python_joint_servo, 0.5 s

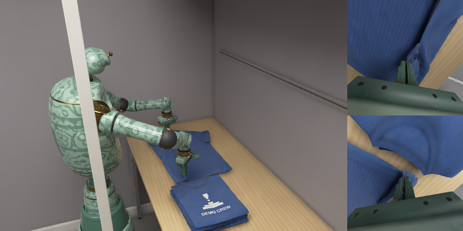R joints 76 30 -108 85 97 -75 126, 457 -168 68, -1 -1 -100, -70 -72 1, 3. L joints 41 30 -39 79 85 -118 -13, 498 274 101, -1 0 -100, -98 -19 1, 2. Torso joints 428. Base. Camera -16 -1559 1072, 27 87 -41, 95 -31 -4
right.servo_j([1.327, 0.522, -1.884, 1.481, 1.687, -1.303, 2.198])
right.gripper.move(0.003)
left.servo_j([0.724, 0.527, -0.680, 1.378, 1.478, -2.064, -0.226])
left.gripper.move(0.002)
torso.move(0.428)
base.move(0.000, 0.000, 0.000)

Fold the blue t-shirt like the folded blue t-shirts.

right.servo_j([1.287, 0.466, -1.899, 1.349, 1.685, -1.238, 2.474])
right.gripper.move(0.000)
left.servo_j([0.750, 0.427, -0.693, 1.119, 1.306, -1.854, -0.384])
left.gripper.move(0.000)
